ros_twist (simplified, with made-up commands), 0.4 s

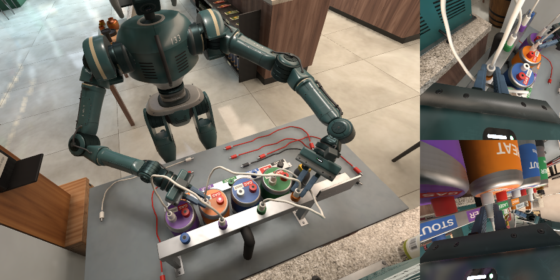R 563 -14 198, 61 69 -39, -75 67 1, 16. L 660 262 266, 35 -72 -59, -90 -43 -1, 16. Base. Camera 868 -19 868, -63 12 -76, 30 95 -10

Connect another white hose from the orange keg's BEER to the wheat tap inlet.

right_twist: {linear: {x: 0.000, y: 0.000, z: 0.007}, angular: {x: 0.01, y: 0.00, z: 0.00}}
right_gripper: {position: 0.000}
left_twist: {linear: {x: 0.000, y: -0.001, z: 0.006}, angular: {x: -0.02, y: -0.01, z: 0.01}}
left_gripper: {position: 0.000}
cmd_vel: {linear: {x: 0.000, y: 0.000}, angular: {z: 0.000}}
